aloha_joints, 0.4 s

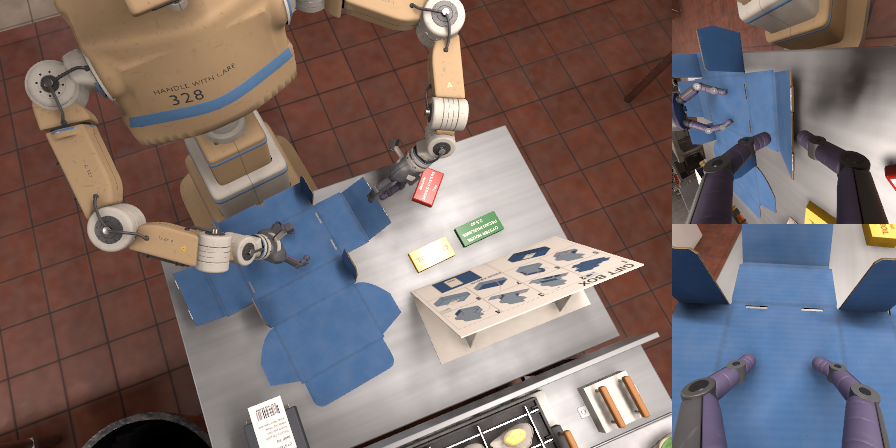R joints 65 11 -78 68 -58 -2 136, 422 20 838, 0 59 -81, 100 0 0, 65, tips 0 -41 146, 0 41 147. L joints 84 51 -102 83 -51 29 37, 422 257 885, 0 -61 -79, 0 79 -61, 29, tips 0 23 146, 0 -23 146. Torso joints 517. Base. Camera 777 -82 2081, -27 16 -95, 48 88 1
[1.472, 0.898, -1.787, 1.445, -0.884, 0.512, 0.642, 0.23, 0.000, 0.023, 0.146, 0.000, -0.023, 0.146, 1.139, 0.194, -1.363, 1.194, -1.009, -0.043, 2.380, 0.52, 0.000, -0.041, 0.146, 0.000, 0.041, 0.147, 0.517, 0.000, 0.000, 0.000]

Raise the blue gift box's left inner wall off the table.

[1.366, 0.864, -1.776, 1.353, -0.792, 0.579, 0.596, 0.15, 0.000, 0.017, 0.146, 0.000, -0.016, 0.146, 1.129, 0.182, -1.377, 1.168, -1.000, -0.045, 2.367, 0.59, 0.000, -0.042, 0.147, 0.000, 0.048, 0.148, 0.517, 0.000, 0.000, -0.001]
